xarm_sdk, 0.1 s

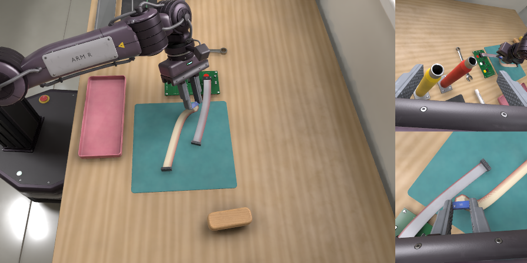R 628 -187 49, 25 -44 -86, -71 -69 14, 24. L 517 226 266, 63 -54 -56, -37 -84 39, 110. Camera 633 -629 693, 1 48 -87, 100 4 3
right.set_servo_cartesian([628.0, -187.1, 49.3, 170.6, -28.9, -41.3])
right.set_gripper_position(185)
left.set_servo_cartesian([516.9, 226.4, 265.9, 144.9, -46.8, 3.2])
left.set_gripper_position(850)

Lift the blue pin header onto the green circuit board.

right.set_servo_cartesian([624.6, -182.3, 48.1, 171.8, -33.4, -50.0])
right.set_gripper_position(0)
left.set_servo_cartesian([517.1, 226.5, 265.8, 145.0, -46.8, 3.1])
